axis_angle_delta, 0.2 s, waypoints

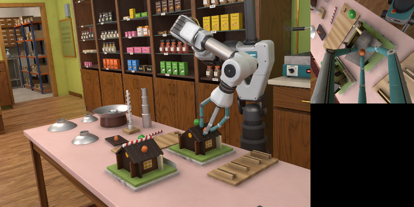R 517 21 111, -12 -52 -85, 10 84 -53, 32, tips 0 -23 199, 19 12 199, -19 11 200. Base. Camera 1569 654 502, -75 -63 -22, -63 77 -8

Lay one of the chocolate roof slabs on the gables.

position: 0.0 -0.1 0.0; gripper: 3.6; thumb: 0.0 -0.5 0.1; index: 0.0 0.0 0.0; middle: 0.0 0.0 0.0
base: 0.0 0.0 0.0
